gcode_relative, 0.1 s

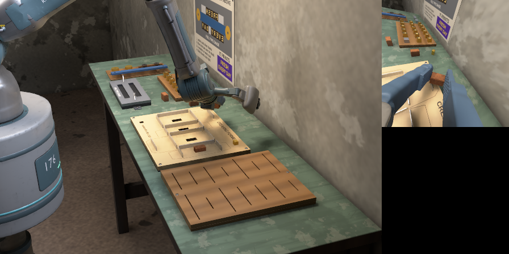R 572 355 59, 19 85 -49, 98 -21 2, 28. Base. Camera 680 -1115 651, -12 90 -42, 99 12 -3

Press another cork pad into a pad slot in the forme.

G91 G1 X-9.9 Y-26.6 Z-0.8 A0.0 B0.1 C6.3 S0.0
